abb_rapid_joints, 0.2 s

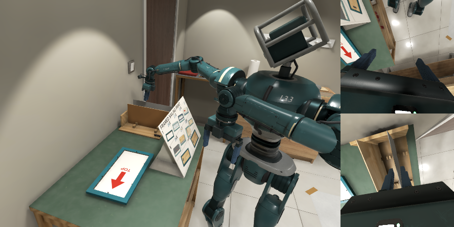R joints 76 116 -99 62 -75 64 5, 104 -799 186, 10 -15 -98, -87 -49 -1, 19. L joints 101 11 -86 105 -78 93 -86, 351 -30 310, 0 0 -100, 0 100 0, 110. Torso joints 486. Base. Camera 891 263 744, -62 -64 -45, -74 67 6
T_ROB_R: MoveAbsJ [76.2,115.6,-98.6,62.4,-74.8,64.2,5.3], vmax, fine, tool0;
T_ROB_R: g_MoveTo 18.8;
T_ROB_L: MoveAbsJ [100.6,11.2,-86.4,104.6,-78.5,92.8,-85.9], vmax, fine, tool0;
T_ROB_L: g_MoveTo 110.0;
Set_torso [485.9];
Set_base [0.0,0.0,0.0];

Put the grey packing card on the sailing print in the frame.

T_ROB_R: MoveAbsJ [77.9,111.2,-105.4,57.0,-70.6,63.9,2.4], vmax, fine, tool0;
